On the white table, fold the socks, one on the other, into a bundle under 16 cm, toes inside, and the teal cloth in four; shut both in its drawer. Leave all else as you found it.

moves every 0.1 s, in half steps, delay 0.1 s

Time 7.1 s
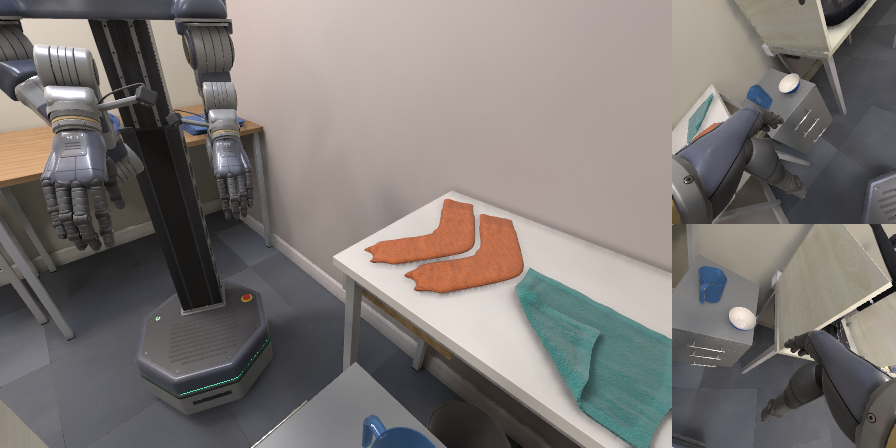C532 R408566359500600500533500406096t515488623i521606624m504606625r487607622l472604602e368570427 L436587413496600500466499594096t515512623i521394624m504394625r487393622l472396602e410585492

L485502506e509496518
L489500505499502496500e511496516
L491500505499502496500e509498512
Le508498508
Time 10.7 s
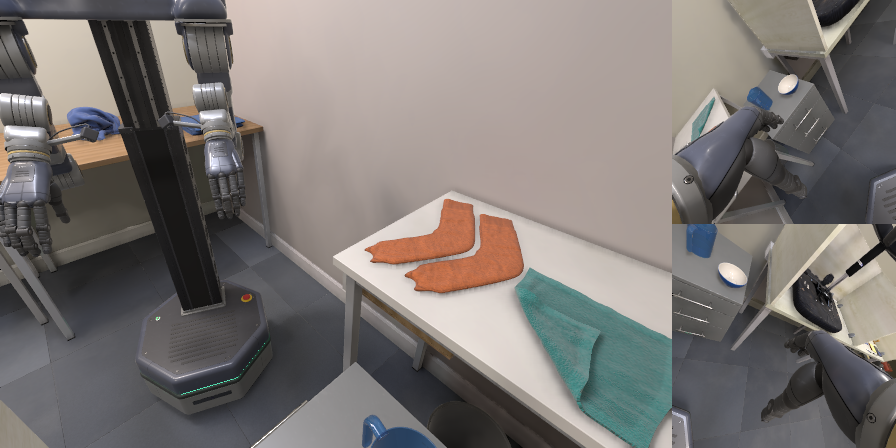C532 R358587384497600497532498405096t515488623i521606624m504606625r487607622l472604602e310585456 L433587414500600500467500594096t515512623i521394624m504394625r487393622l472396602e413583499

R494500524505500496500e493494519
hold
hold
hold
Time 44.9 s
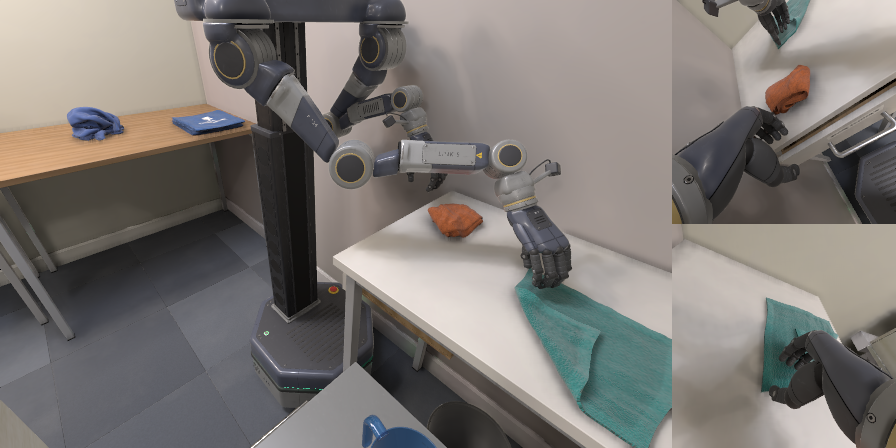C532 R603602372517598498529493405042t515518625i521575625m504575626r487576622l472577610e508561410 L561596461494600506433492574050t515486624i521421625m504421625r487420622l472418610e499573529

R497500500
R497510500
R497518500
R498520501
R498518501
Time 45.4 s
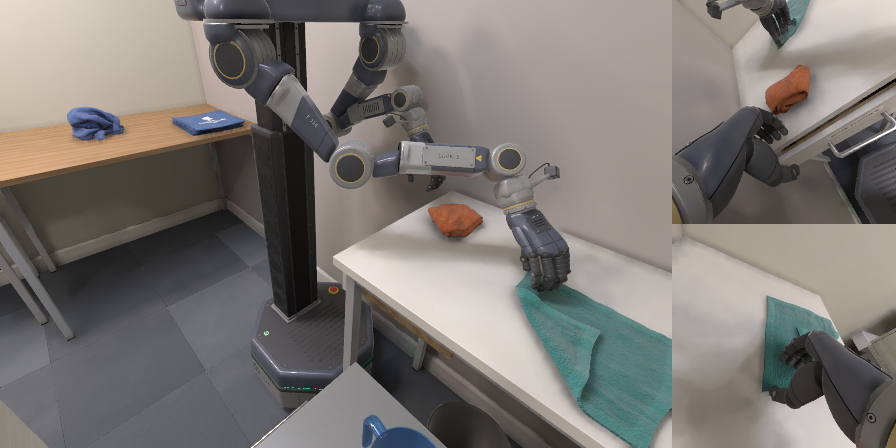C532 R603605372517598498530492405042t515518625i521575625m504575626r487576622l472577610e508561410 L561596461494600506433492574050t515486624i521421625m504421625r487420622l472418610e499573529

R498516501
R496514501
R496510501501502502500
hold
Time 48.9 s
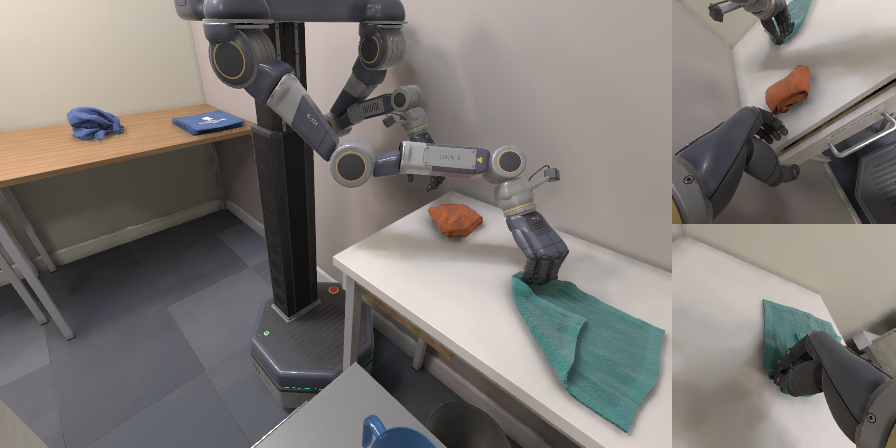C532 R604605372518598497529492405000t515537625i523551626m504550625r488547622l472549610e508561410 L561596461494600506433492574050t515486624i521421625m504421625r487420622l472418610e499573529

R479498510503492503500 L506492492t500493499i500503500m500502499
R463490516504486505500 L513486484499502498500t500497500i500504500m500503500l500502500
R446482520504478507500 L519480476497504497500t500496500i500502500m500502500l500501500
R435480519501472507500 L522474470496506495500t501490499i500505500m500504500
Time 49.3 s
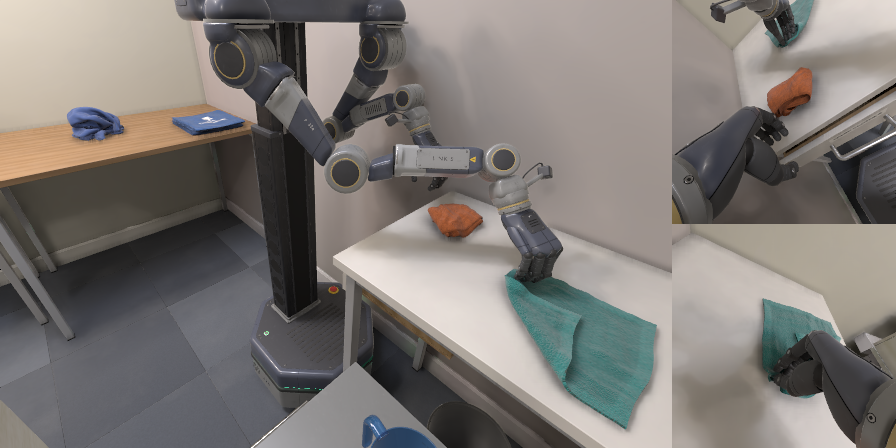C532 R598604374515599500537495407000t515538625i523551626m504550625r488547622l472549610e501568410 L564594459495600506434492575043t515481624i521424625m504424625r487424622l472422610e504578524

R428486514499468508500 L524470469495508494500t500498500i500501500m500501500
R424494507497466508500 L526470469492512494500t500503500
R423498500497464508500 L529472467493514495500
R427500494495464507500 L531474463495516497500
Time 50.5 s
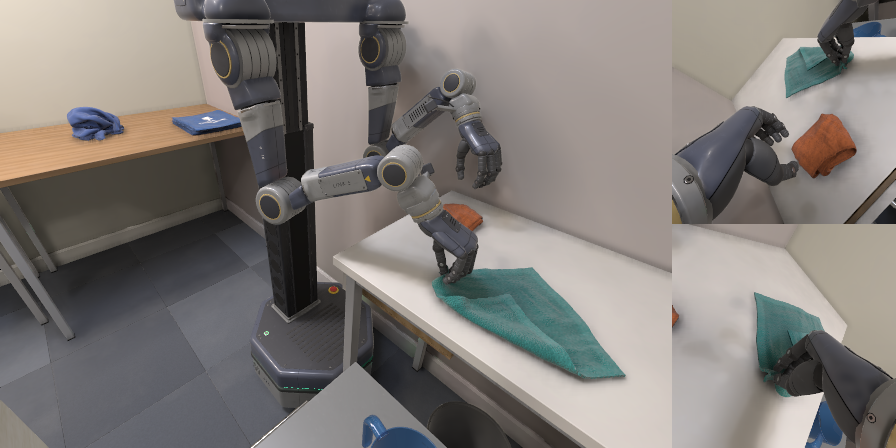C532 R555602370503600499590496457000t516538625i523552626m504550625r488547622l472549610e467585413 L585581433502600497461503592041t515481624i521425625m504425625r487424622l472422610e536587491

R492500499 L503498495
L500498500500500500500
hold
L498500501
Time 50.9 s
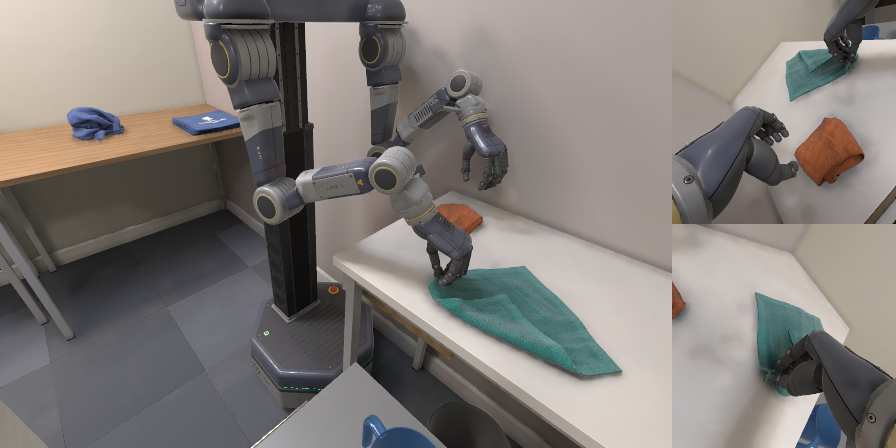C532 R553602369504600499592496461000t516538625i523552626m504550625r488547622l472549610e466585413 L586580431501600497462503593041t515481624i521425625m504425625r487424622l472422610e538587489

L499502493500502500500
L502506477500506500500
L509512452500510500500
L515518429500514500500
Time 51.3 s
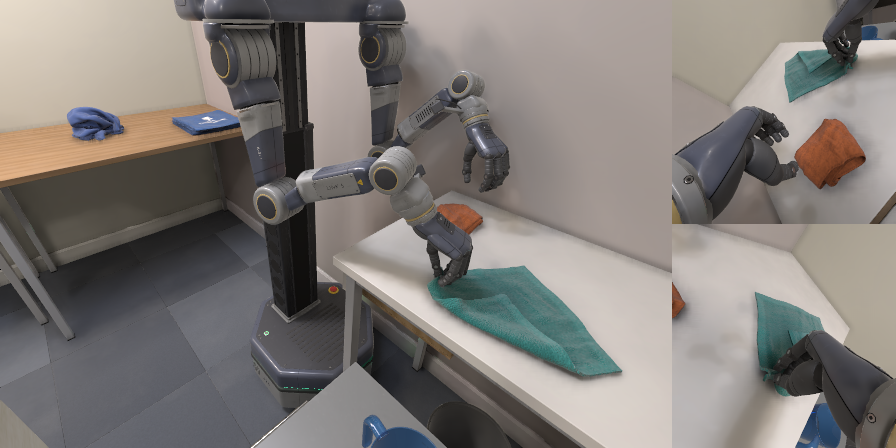C532 R553602369503600499592496461000t516538625i523552626m504550625r488547622l472549610e466585413 L587582428501600497465503594041t515481624i521425625m504425625r487424622l472422610e540586487

L518520413499518498500
L521522405499520498500
L520524401499520498500
L520524401499520498500
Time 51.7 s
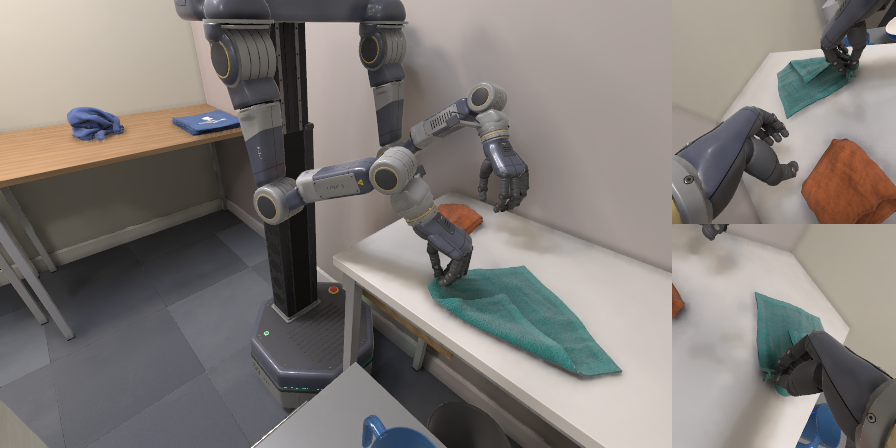C532 R553602369503600499592496461000t516538625i523552626m504550625r488547622l472549610e466585413 L592587408500600497479503598041t515481624i521425625m504425625r487424622l472422610e548583477

L520524404499520498500
L520524407499518498500
L516526418499514498500
L512532434499512498500
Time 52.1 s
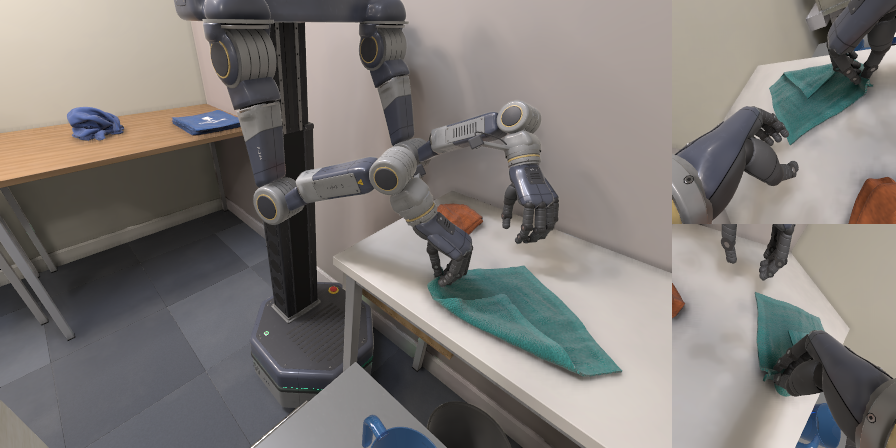C532 R553602369503600499592497461000t516538625i523552626m504550625r488547622l472549610e466585413 L596593386500600498493502600041t515481624i521425625m504425625r487424622l472422610e555576466

R498498501 L507536452
L503536466497502500500
L500530479
L500520487
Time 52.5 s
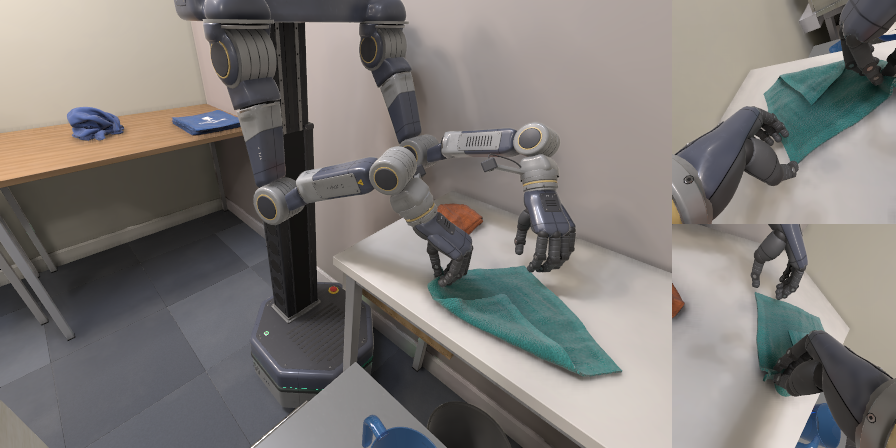C532 R553602369503600499592497461000t516538625i523552626m504550625r488547622l472549610e466585413 L598601376500600497498503600041t515481624i521425625m504425625r487424622l472422610e557574463

L498510494
hold
L498500501
hold
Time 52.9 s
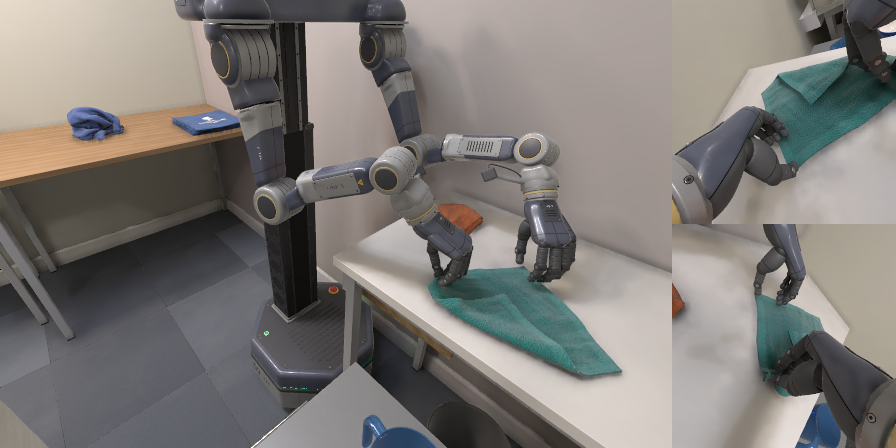C532 R553602369503600499592497461000t516538625i523552626m504550625r488547622l472549610e466585413 L598603375500600497497503600041t515481624i521425625m504425625r487424622l472422610e557574463

hold
L498504501
L498512501
L498518501
L498518501
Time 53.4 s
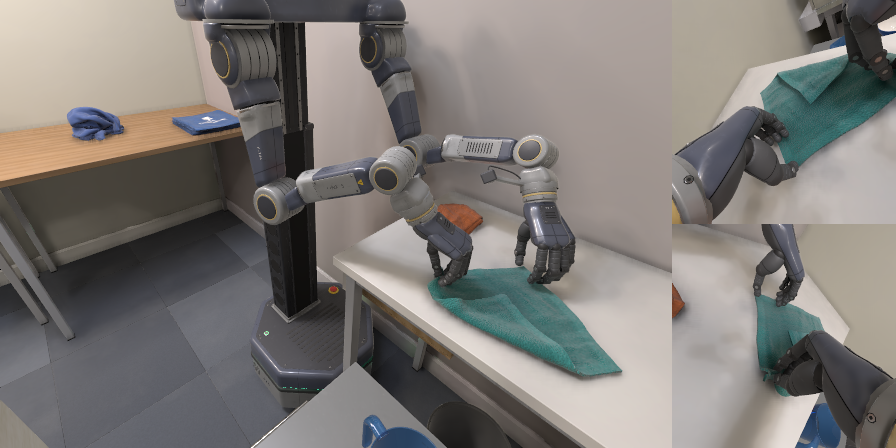C532 R553602369503600499592496461000t516538625i523552626m504550625r488547622l472549610e466585413 L598604375500600497497503600041t515481624i521425625m504425625r487424622l472422610e556574463

L498514501
L498514501
Lt500501501
L500512503m500499501
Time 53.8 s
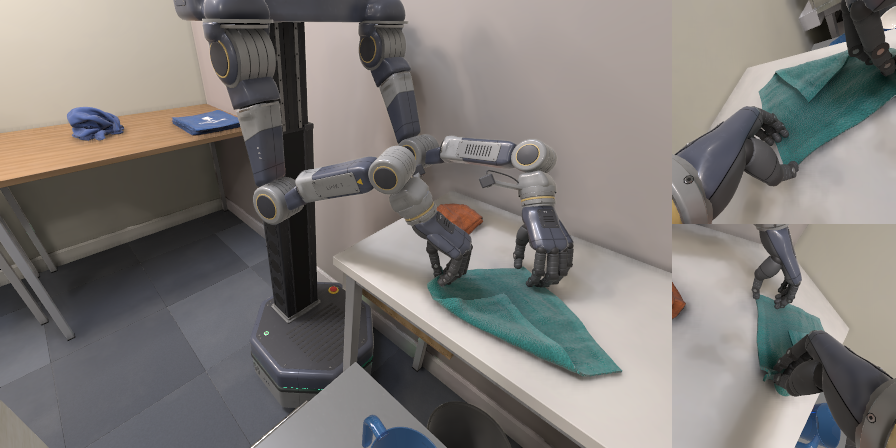C532 R553601369504600499592496461000t516538625i523552626m504550625r488547622l472549610e466585413 L598606375501600496497504600041t515482624i521425625m504426625r487424622l472422610e556574463

L500510503i500499501m500498501
Lm500499501r500501500l500499500
L498510504t500495500i500504500m500505500r500505500l500503500
Li500506500
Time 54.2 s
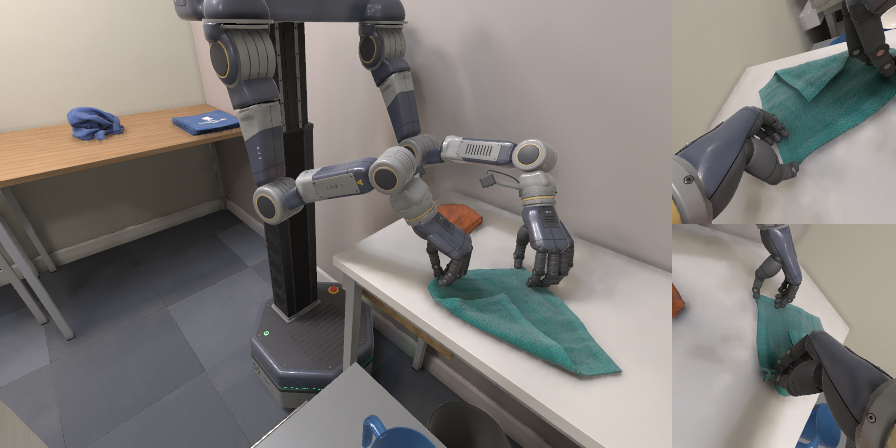C532 R553602369503600499592496461000t516538625i523552626m504550625r488547622l472549610e466585413 L598606374501600497497503600041t515482624i521426626m504426625r487425622l472422610e556574463

Lm500505500r500505500
L498508504t500495500i500506500m500505500r500505500l500504500
Lt500495500i500506500m500505500r500505500
Lt500495500i500507500m500505500r500505500l500504500
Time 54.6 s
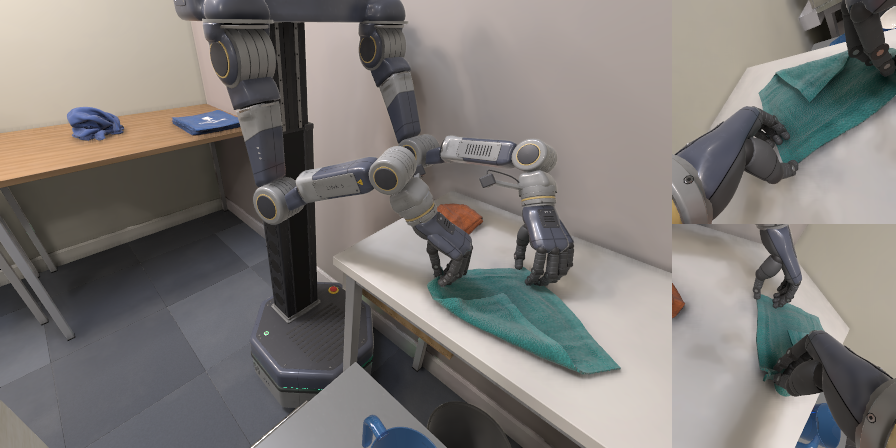C532 R553602369503600499592496461000t516538625i523552626m504550625r488547622l472549610e466585413 L598606374501600497497503600033t515479624i521431626m504431625r487431622l472426610e556574463

Lt500495500i500507500m500505500r500505500l500505500
Lt500494500i500507499m500505500r500505500l500505500
Lt500494500i500508499m500505500r500505500l500506500
Lt500494500i500507500m500505500r500505500l501506500
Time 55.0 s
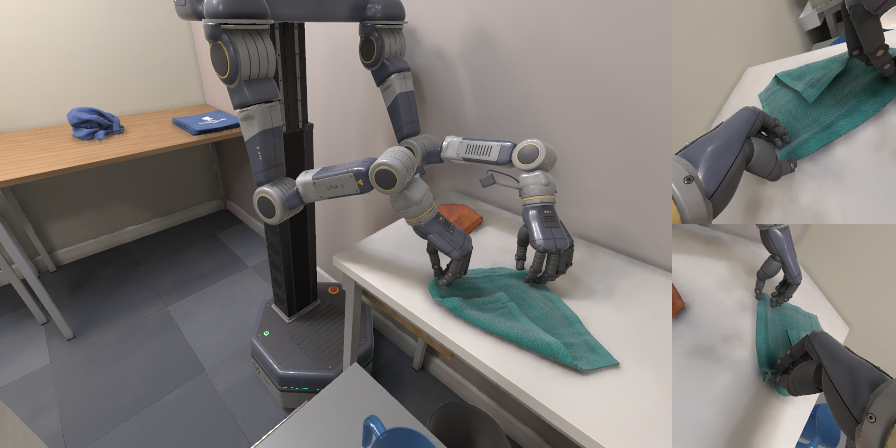C532 R553602369503600499592496461000t516538625i523552626m504550625r488547622l472549610e466585413 L598606374501600496497504600020t515473625i521439626m504438625r487438622l472433610e556574463

Lt500494500i500506500m500505500r500505500l501506500
Lt500494500i500507500m500505500r500505500l500506500
Lt500494500i500508499m500505500r500505500l500506500
L498510504t500493499i500508498m500505500r500506500l500506499
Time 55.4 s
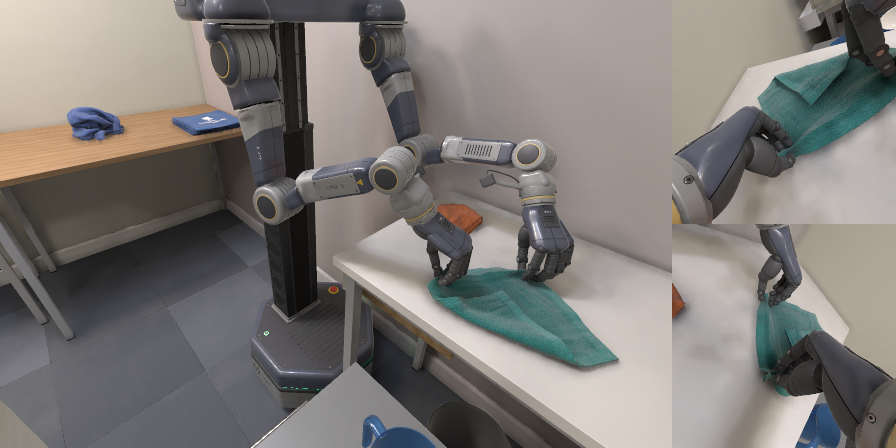C532 R553602369503600499592496461000t516538625i523552626m504550625r488547622l472549610e466585413 L598606374501600496497504600009t515468625i521445627m504444626r487444622l472440610e556574463

Lt500496499i500507498m500506499r500506500l500506499
Lt500497499i500504499m500507499r500506500l500506500
L498510504t501492498i499505499m500502499l500506500
Lt501485496i499508497m501503498
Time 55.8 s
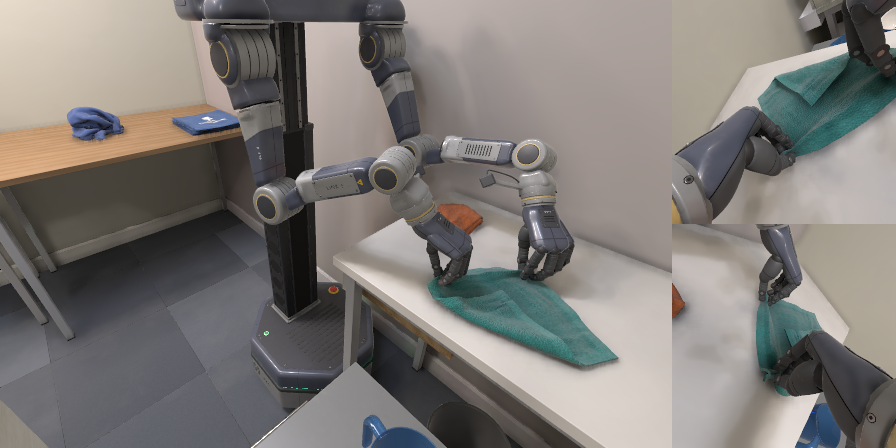C532 R553602369503600499592496461000t516538625i523552626m504550625r488547622l472549610e466585413 L598606374501600496497504600005t515468625i522449626m504447626r487452622l472448609e556574463

L497508505t502478493i498511496m501504497
Lt502478492i498512495m501505497
L498508504t501479493
hold
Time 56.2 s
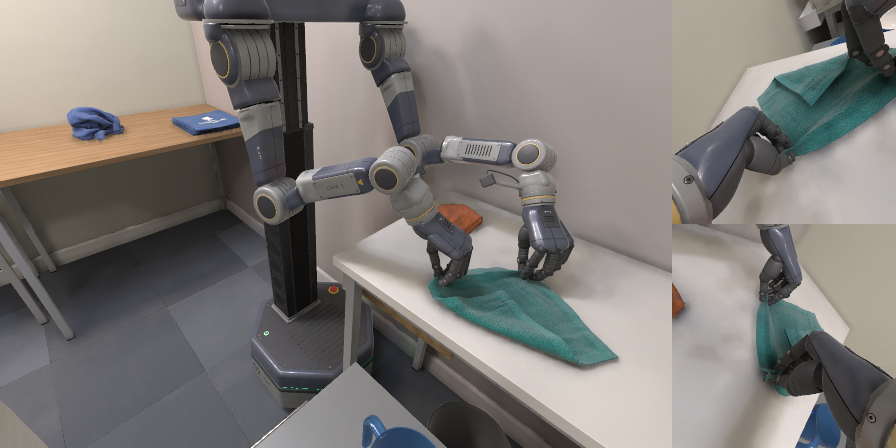C532 R553602369503600499592496461000t516538625i523552626m504550625r488547622l472549610e466585413 L598606374501600496497504600003t515466625i520448626m504447625r487453622l472451609e556574463

hold
R498492501 L497496505
R498480501 L497482508
R497466500 L493458511
R496452501 L489434515499498498500
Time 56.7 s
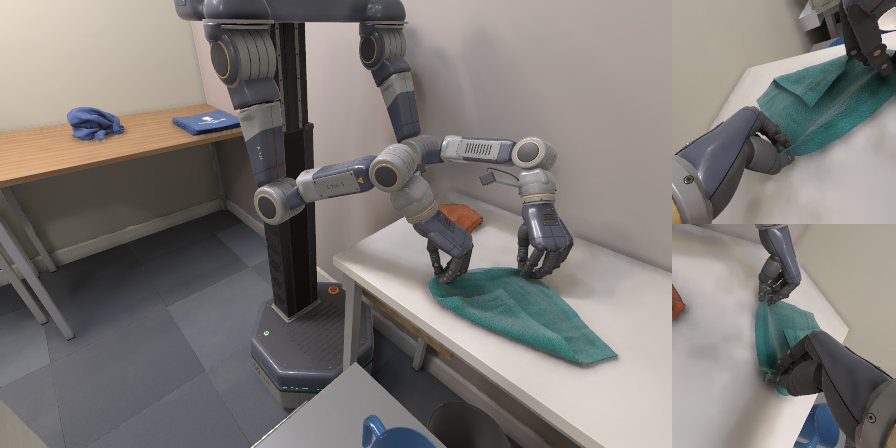C532 R553599369503600499592497461000t516538625i523552626m504550625r488547622l472549610e468585412 L598603375500600497497503600003t515465625i520448626m504446626r487453622l472451609e556574463

R493440504500502500500 L485422523499492498500
R491430502499506498500 L479418531497486500500
R491424502496508495500 L474418538494478500500
R490420503496510495500 L471418543494472500500
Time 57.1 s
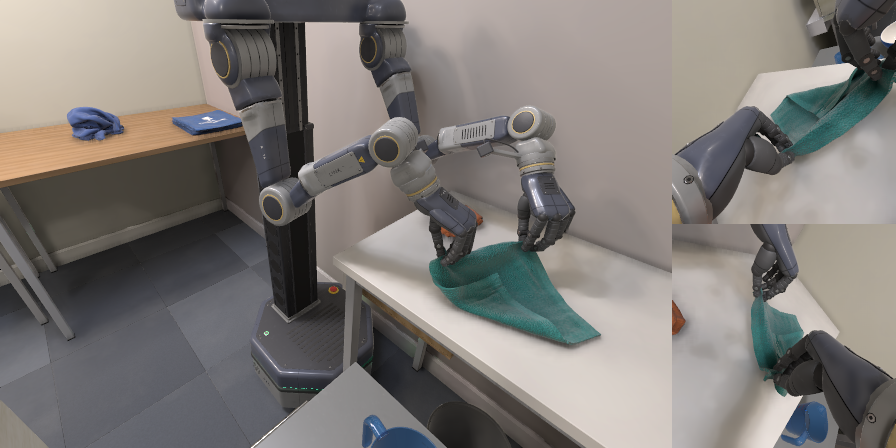C532 R552585369505600498591495458000t516538625i523552626m504550625r488547622l472549610e472583408 L594586381501600494489506599003t515465625i520448626m504446626r487453622l472451609e555575464

R487418503496512495500 L469418547494470500500
R489418502496512493500 L468418549494470500500
R489418502498510494500 L468418549496472498500
R489418502496510495500 L469416547496474498500
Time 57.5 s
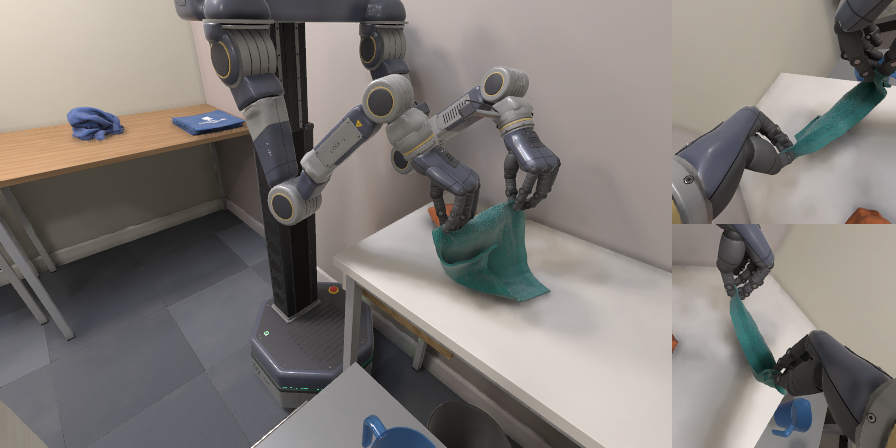C532 R550567369509599495586489451000t516538625i523552626m504550625r488547622l472549610e480578402 L588568391504599490467511594003t514464625i520447626m505446626r487453622l472451609e552576465

R490420501497508497500 L473420542497480500500
R491428502499504498500 L477428535498486501500
R494444502 L484444524500494500500
R496464501 L489462515
